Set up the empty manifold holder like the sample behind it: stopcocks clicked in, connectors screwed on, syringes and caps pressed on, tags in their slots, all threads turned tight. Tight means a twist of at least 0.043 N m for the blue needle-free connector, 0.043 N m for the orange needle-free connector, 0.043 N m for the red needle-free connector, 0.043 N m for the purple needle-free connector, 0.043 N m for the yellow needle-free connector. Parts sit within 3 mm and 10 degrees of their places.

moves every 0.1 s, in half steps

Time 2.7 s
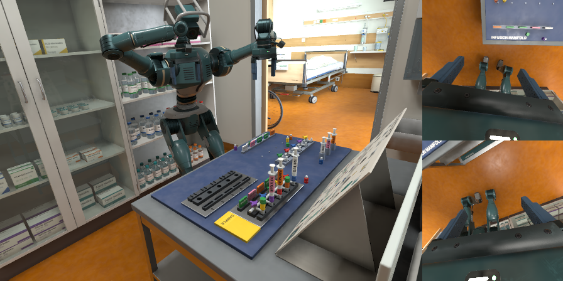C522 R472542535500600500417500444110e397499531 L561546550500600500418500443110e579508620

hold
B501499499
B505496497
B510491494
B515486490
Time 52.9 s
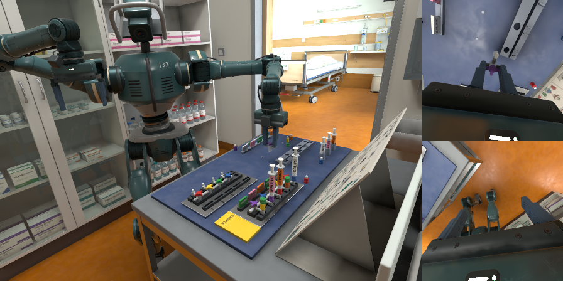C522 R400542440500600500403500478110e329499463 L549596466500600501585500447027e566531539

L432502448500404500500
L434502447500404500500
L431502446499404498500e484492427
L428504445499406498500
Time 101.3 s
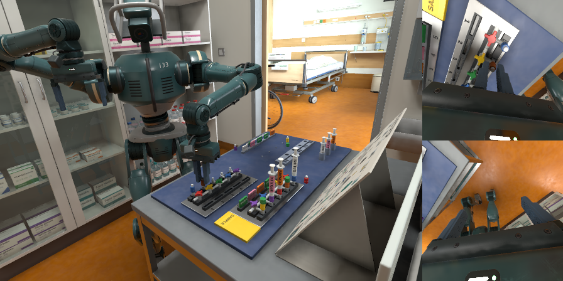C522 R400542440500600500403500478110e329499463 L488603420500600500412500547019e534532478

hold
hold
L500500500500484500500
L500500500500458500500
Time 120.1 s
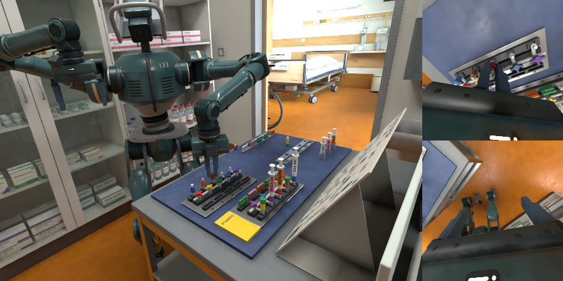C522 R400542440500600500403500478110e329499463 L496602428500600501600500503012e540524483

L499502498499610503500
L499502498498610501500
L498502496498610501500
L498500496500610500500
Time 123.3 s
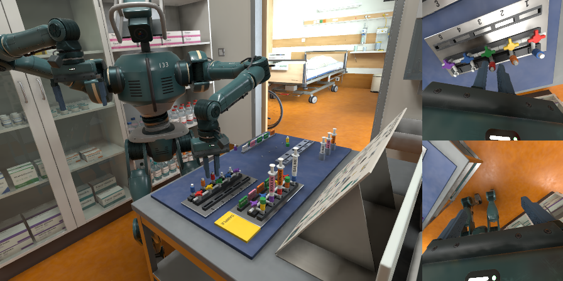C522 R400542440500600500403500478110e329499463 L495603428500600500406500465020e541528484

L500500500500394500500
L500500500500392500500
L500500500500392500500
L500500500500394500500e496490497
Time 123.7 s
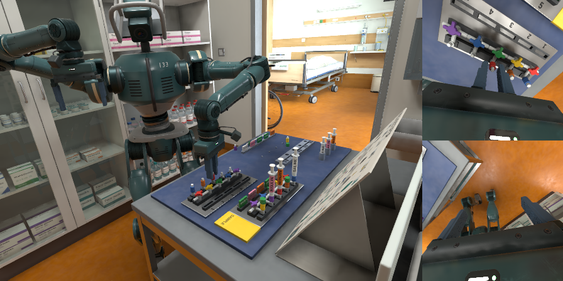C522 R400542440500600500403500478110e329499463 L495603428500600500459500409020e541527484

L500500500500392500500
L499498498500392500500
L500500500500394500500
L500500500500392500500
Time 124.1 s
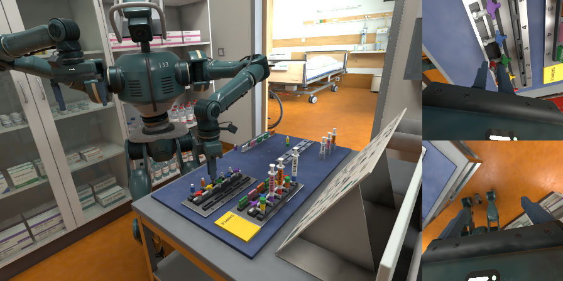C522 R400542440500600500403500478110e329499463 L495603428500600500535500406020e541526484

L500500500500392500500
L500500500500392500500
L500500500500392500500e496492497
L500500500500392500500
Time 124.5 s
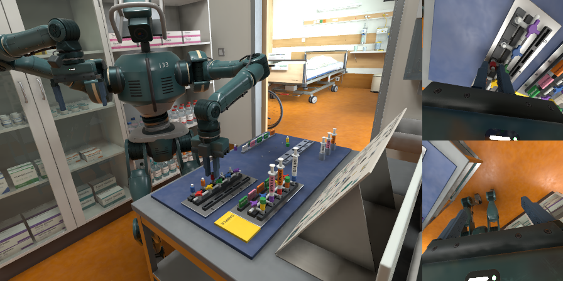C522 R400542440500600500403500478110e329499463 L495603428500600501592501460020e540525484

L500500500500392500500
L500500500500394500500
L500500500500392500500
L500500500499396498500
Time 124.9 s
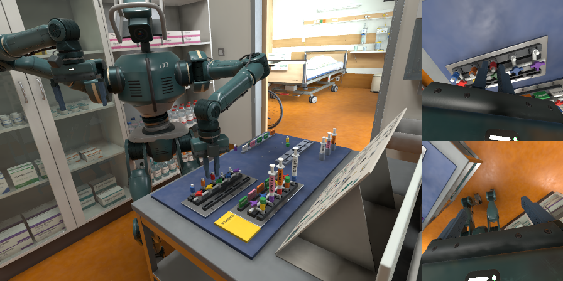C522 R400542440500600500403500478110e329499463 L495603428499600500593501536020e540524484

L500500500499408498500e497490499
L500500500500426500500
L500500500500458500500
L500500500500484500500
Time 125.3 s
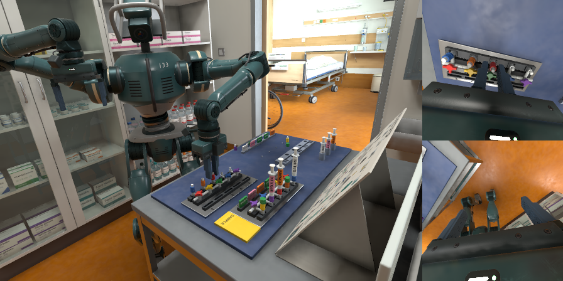C522 R400542440500600500403500478110e329499463 L495603428500600500570500572020e540523483

hold
L500500500500500500497
hold
L500500500500500500497
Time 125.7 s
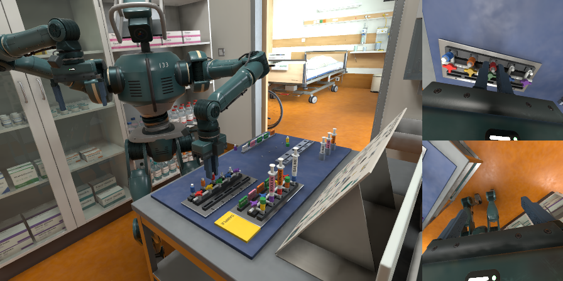C522 R400542440500600500403500478110e329499463 L495603428500600500569500573017e540523483

hold
L500500500500500500497
hold
L499500498500502500497
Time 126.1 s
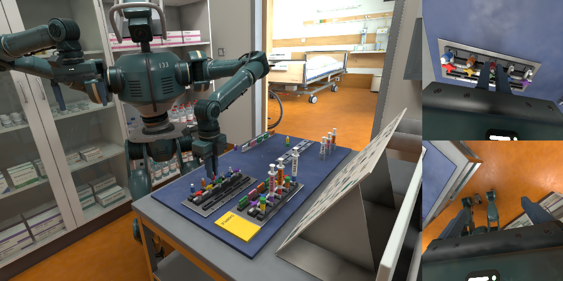C522 R400542440500600500403500478110e329499463 L496603428500600500568500573012e540523483

hold
L499500498501504502500
L499500498501528502500
L499500498500556500500
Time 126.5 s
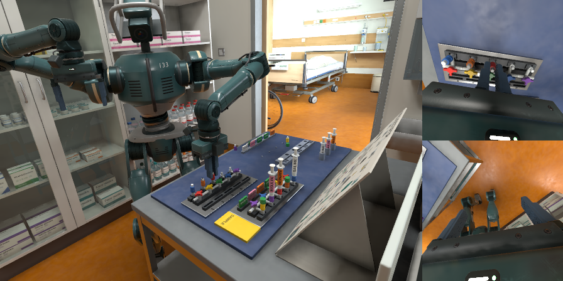C522 R400542440500600500403500478110e329499463 L496603428500600501578500563012e540524483

L499500498500584500500
L499500498498600501500e500498500
L499500498498608501500
L499500498500610500500
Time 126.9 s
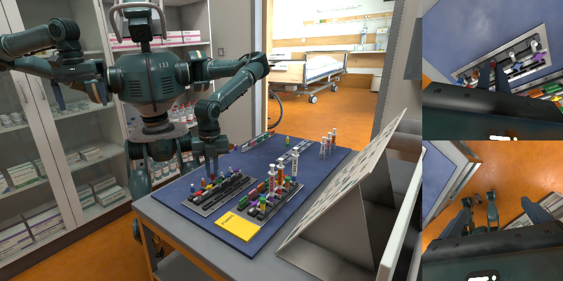C522 R400542440500600500403500478110e329499463 L496603428500600500600500496012e540524484

L499500498500610500500
L499500498500608500500
L499500498498608501500
L497500499499608503500
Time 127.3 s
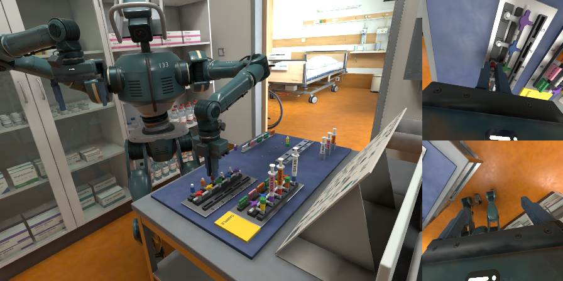C522 R400542440500600500403500478110e329499463 L496603428500600500568500426012e541526484

L497500499501610502500
L497500499500608500500e500500500
L497500499500608500500
L497500499500608500500
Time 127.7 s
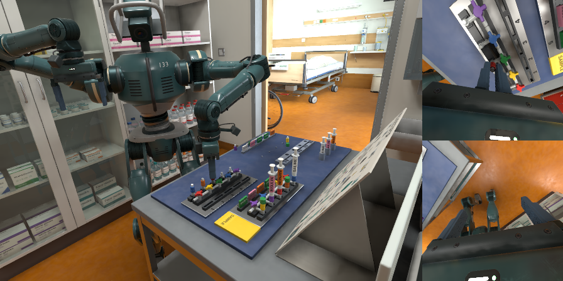C522 R400542440500600500403500478110e329498463 L496603428500600501495501400012e541526484

L497500499501608502500
L497500499501608502500
L497500499501608502500e501498502
L497500499500608500500
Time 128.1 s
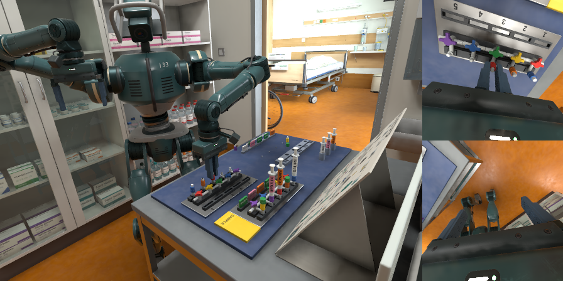C522 R400542440500600500403500478110e329499463 L496603428500600501426500433012e541527484

L497500499500608500500
L498500501501608502500
L498500501501608502500
L499500498500604500500
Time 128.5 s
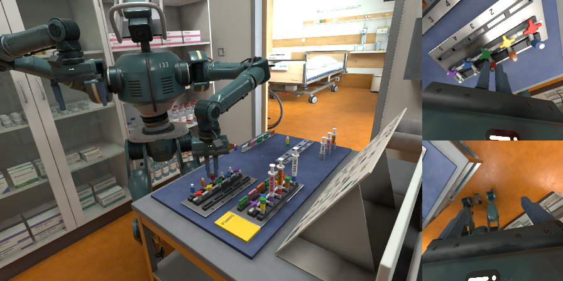C522 R400542440500600500403500478110e329499463 L496603428500600501400500505013e541528484

L499500498500594500500e501496502
L498500501500574500500
L498500501500544500500
hold
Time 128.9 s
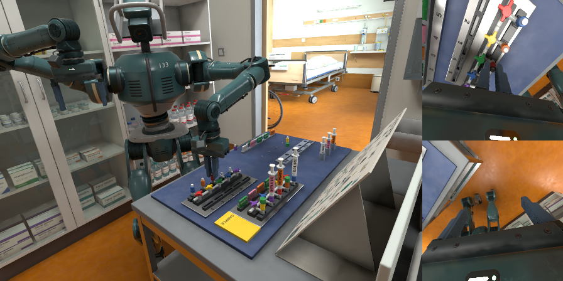C522 R400542440500600500403500478110e329499463 L496603428500600500412500548012e541528484

hold
hold
L500500500500500500508
hold
hold
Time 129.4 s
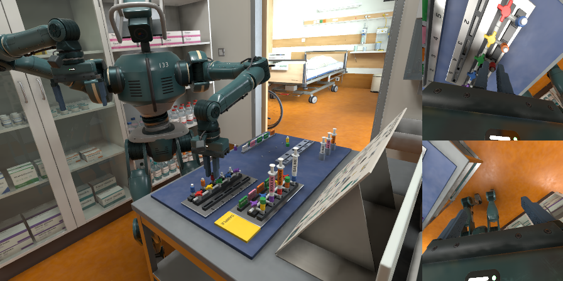C522 R400542440500600500403500478110e329499463 L495603428500600500412500548020e541528484

L500500500
L500496500
L500492500
L500480500
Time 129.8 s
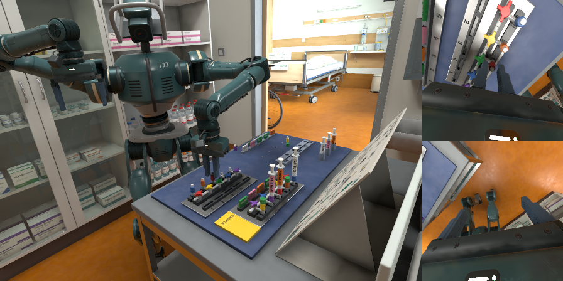C522 R400542440500600500403500478110e329499463 L495602428500600500412500548020e541528484

L501464502
L503440505500496500500
L508418511500492500500
L519404524500488500500
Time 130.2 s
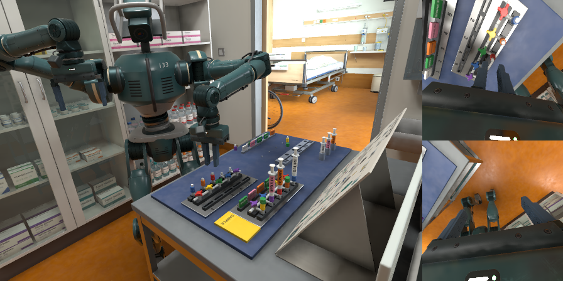C522 R400542440500600500403500478110e329499463 L496590429500600500411500545020e543522486

L533402541500486500500
L550410560500484500504e546458566
L562428576500482500500e552468581
L571448587503478501500
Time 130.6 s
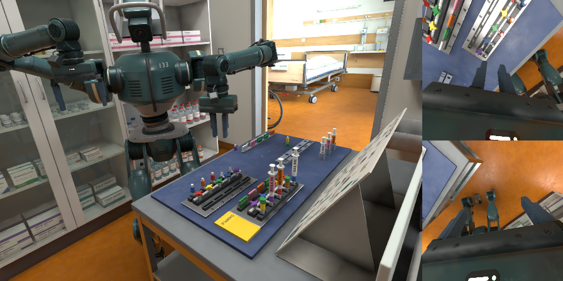C522 R400542440500600500403500478110e329499463 L506571441500600499406500534024e552514500

L575468594503478501500
L578482597502478499500
L578492597502478499500
L579498598500478500500
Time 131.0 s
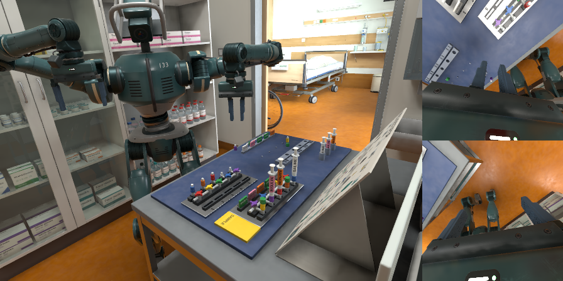C522 R400542440500600500403500478110e329499463 L522566461500600500402500519024e563518523

L579502598500478500500
L579504598502480499500
L577506595502482499500
L570510585502484499500
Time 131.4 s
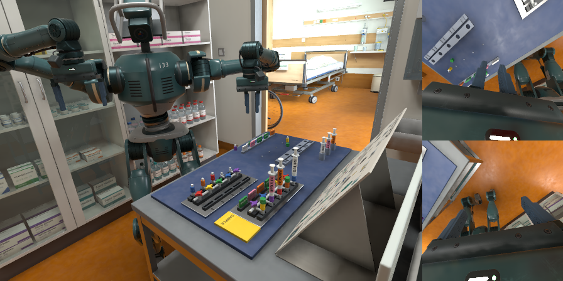C522 R400542440500600500403500478110e329499463 L538566482500600499400500504024e566528549

L560512575503488501500
L549516558502492499500
L532520540502494499500
L519518524
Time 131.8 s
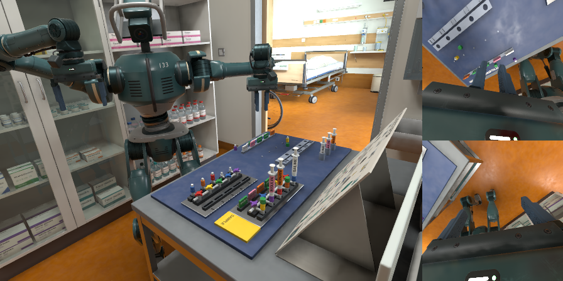C522 R400542440500600500403500478110e329499463 L547569494500600500400500497024e563535565

L507514510
L503508501
hold
hold
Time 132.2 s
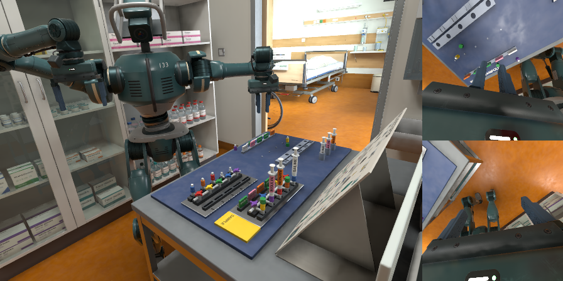C522 R400542440500600500403500478110e329499463 L549571496500600500400500497024e562536567

hold
B499498500
B498492500
L498500501 B496484500
B495476500
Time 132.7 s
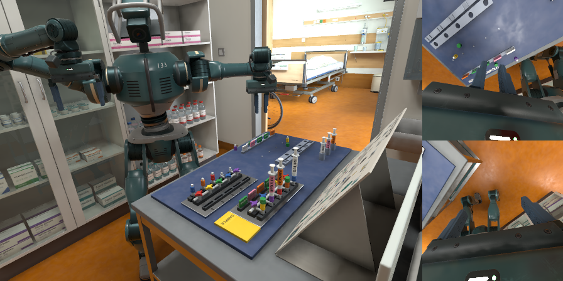C522 R397542440500600500403500478110e326499463 L546572496500600500400500497024e559536567

B494471501
B493470501
B494472500
B495477500
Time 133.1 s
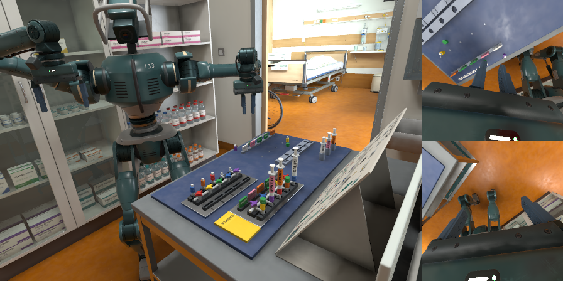C522 R386542440500600500403500478110e314499463 L534571496500600500400500496024e546536567

B497485500
hold
hold
hold
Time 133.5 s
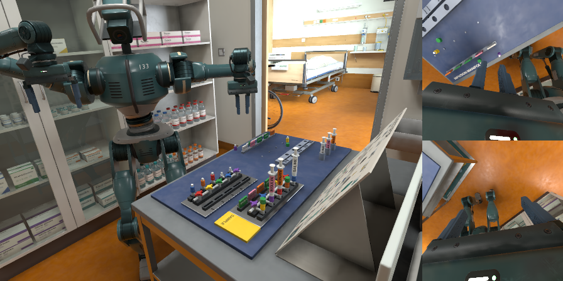C522 R380542440500600500403500478110e310499463 L529571496500600500400500496024e542536567

hold
hold
hold
hold
L498502501500496500500
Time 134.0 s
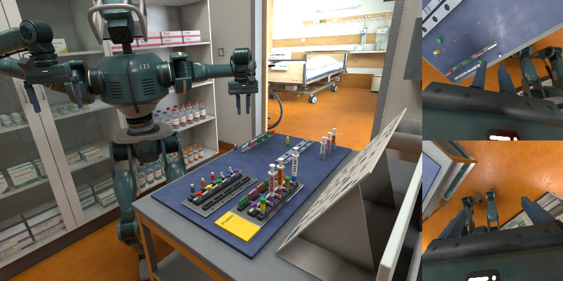C522 R381542440500600500403500478110e310499463 L529571496500600500400500496024e542536567

L496506502500490500500
L494516506500472500500
L491526509500454500500
L488532511500432500500
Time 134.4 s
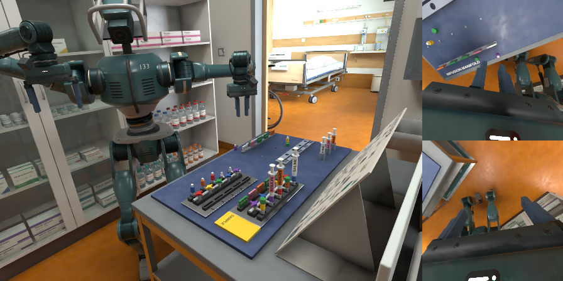C522 R381542440500600500403500478110e310499463 L528575497500600501403500477024e542536568

L485536510500416500500
L485536510500406500500e494506514
L487534509500402500500e494512514
L489532510499402498500
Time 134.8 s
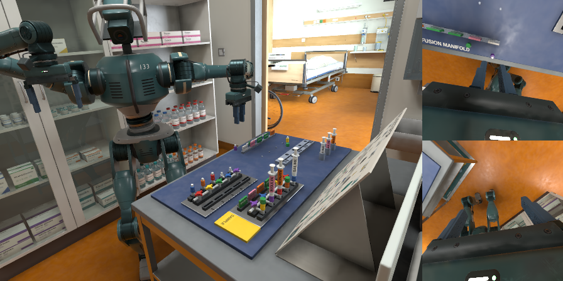C522 R381542440500600500403500478110e310499463 L525582499500600501437500422024e540537571

L491532509499402498500
L489532508500400500500
L489532506498400501500
L492532506498402501500e495504507
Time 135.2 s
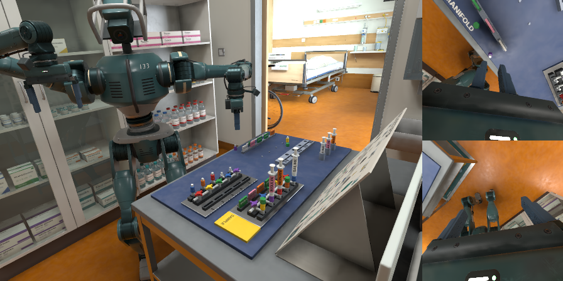C522 R381542440500600500403500478110e310499463 L523589501500600500505500400024e539537573

L493534508500402500500e496510509
L492534506500404500500
L493536504500408500500
L496536505500418500500
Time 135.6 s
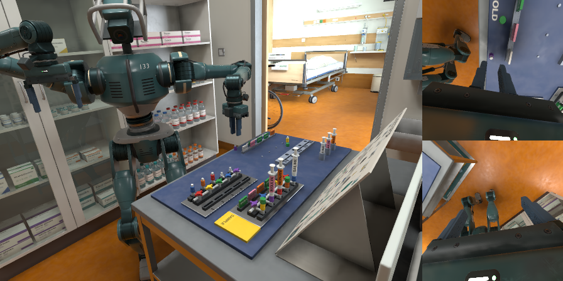C522 R381542440500600500403500478110e310499463 L521595502500600500561501421024e539538574

L496534502500432500500
L496528502500450500500e501502502
L498522501499464498500e500506500
L500516500499482498500
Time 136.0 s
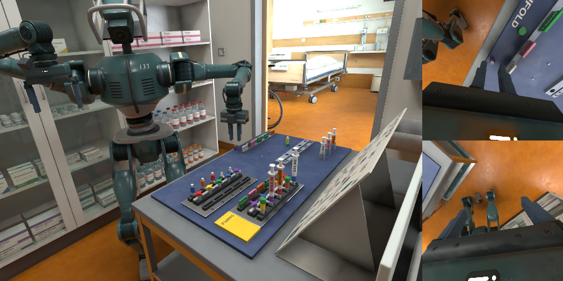C522 R381542440500600500403500478110e310499463 L520602503500600501590501456024e539538574

L500510500500494500500
hold
L500502500
hold
hold
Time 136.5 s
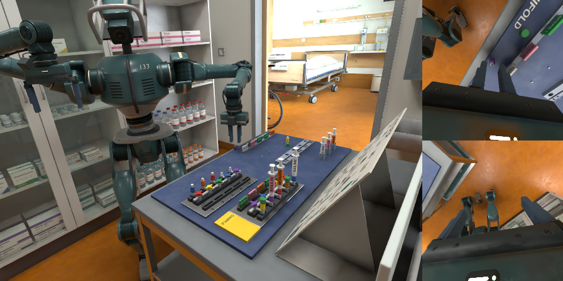C522 R381542440500600500403500478110e310499463 L520604503500600501592500461024e539537574

hold
L500510500
L499522498
L499530498
L499530498498500501500
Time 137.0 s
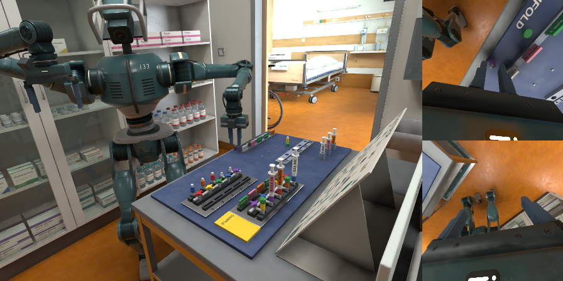C522 R381542440500600500403500478110e310499463 L520608502500600501592500461024e540537572

L500522500
L500512500
hold
hold
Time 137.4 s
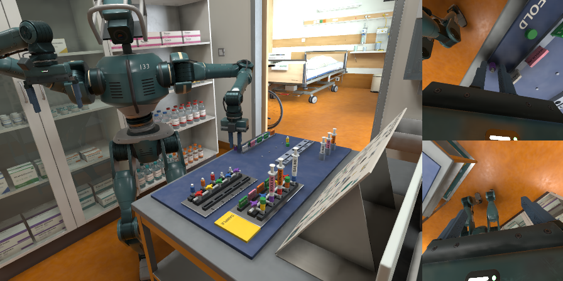C522 R381542440500600500403500478110e310499463 L520611502500600500592500461024e540536572

L500500500500500500497
hold
L500500500500500500497
L500500500500500500497
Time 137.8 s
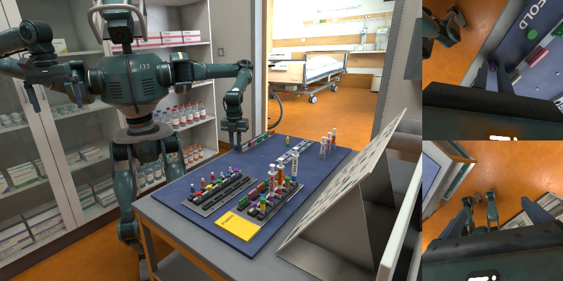C522 R381542440500600500403500478110e310499463 L520611502500600500592500461018e540536572

L500500500500500500497
L500500500500500500497
L500500500500500500497
L500498500500500500497
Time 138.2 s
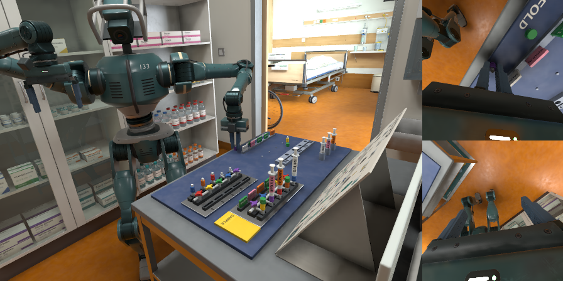C522 R381542440500600500403500478110e310499463 L520611502500600500592500461013e540536572

L500498500500500500497
L500500500
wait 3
L500494500
L499484498500498500500
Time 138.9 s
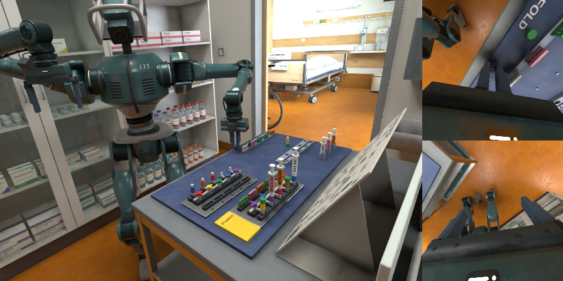C522 R381542440500600500403500478110e310499463 L520611502500600500592500461012e540536572

L498468496500486500500
L496452488500470500500
L491444466500448500500
L484444445500428500500
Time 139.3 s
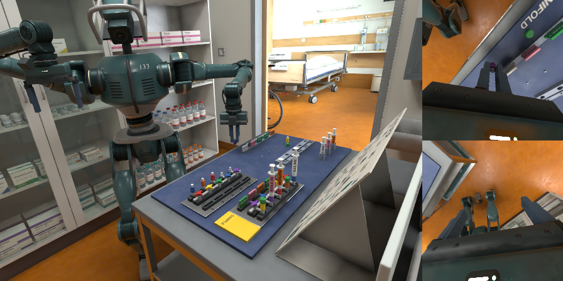C522 R381542440500600500403500478110e310499463 L519602499500600500598500482012e541536570

L481454431500414500500
L480468423500408500500
L479482421500404500500
L480490423500402500500e510470407
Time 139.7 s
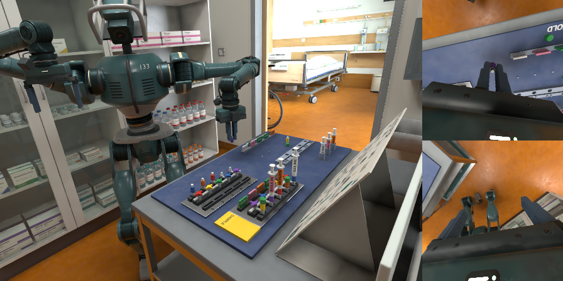C522 R381542440500600500403500478110e310499463 L515594483500600500589500546012e546531551

L481494426500402500500e503470410
L481496426500402500500e498472415
L480498427498402501500e492480416
L479498425498402501500e488478422
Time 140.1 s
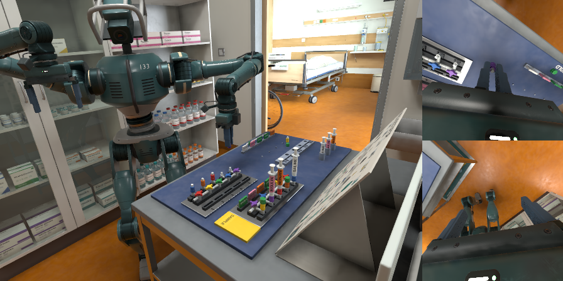C522 R381542440500600500403500478110e310499463 L511593467500600500537500593012e546526532

L479502425500402500500
L480502423500406500500
L479504421500412500500
L480506423497420499500
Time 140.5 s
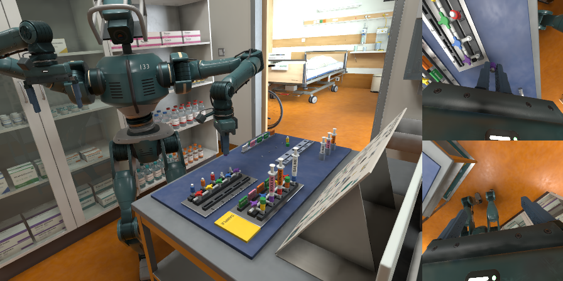C522 R381542440500600500403500478110e310499463 L507594451500600501469499595012e542523515

L481510431498434501500
L484510440498446501500
L488516456500462500500
L491518471500476500500
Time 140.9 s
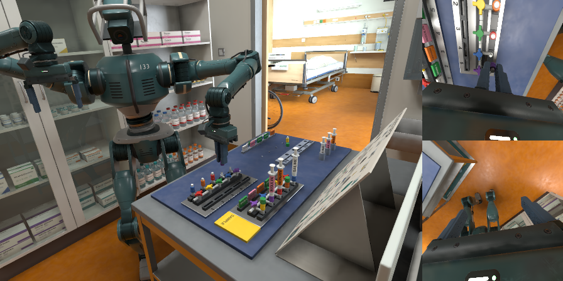C522 R381542440500600500403500478110e310499463 L504597438500600500434499575012e536523503

L496516484500488500500
L499510494
L500506500
hold
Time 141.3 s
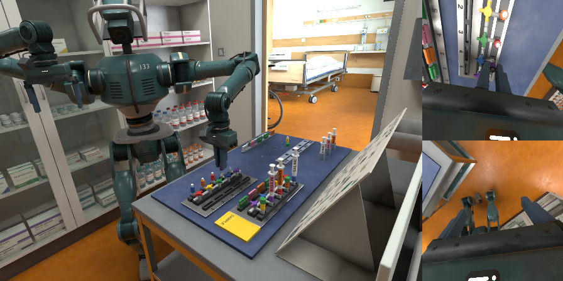C522 R381542440500600500403500478110e310499463 L503599436500600500430499572012e535524501

hold
hold
L500504500
L501508502
L501512502
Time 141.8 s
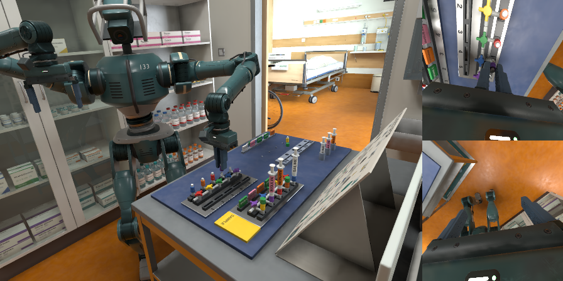C522 R381542440500600500403500478110e310499463 L503600436500600500431499572012e535525501

L500512500
L499512498
L500510500500504500500
L500508500500528500500e500498500
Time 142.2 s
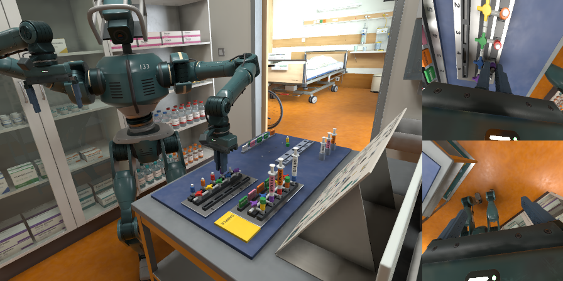C522 R381542440500600500403500478110e310499463 L503602436499600500431499573012e535526500

L500504500500558500500e500498500
L500504500500584500500
L500504500500602500500
L501504502500610500500
